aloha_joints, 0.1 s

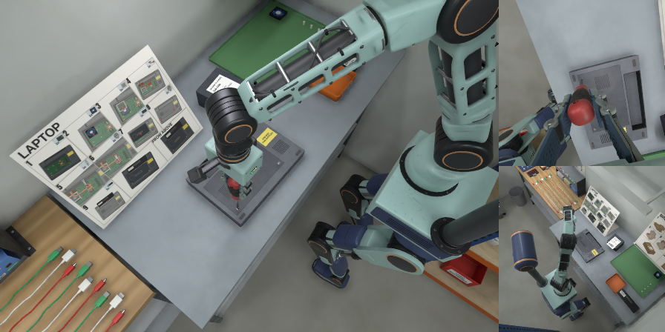R joints -20 27 36 94 -17 65 -29, 378 359 194, 0 -1 -100, 100 -3 1, 31. Torso joints 356. Base. Camera 179 574 884, 27 -36 -89, -79 -61 0
[-0.340, 0.464, 0.621, 1.632, -0.299, 1.143, -0.505, 0.23, 0.356, 0.000, 0.000, 0.000]

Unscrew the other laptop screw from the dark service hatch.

[-0.262, 0.501, 0.735, 1.626, -0.367, 1.163, -0.960, 0.00, 0.356, 0.000, 0.000, 0.000]
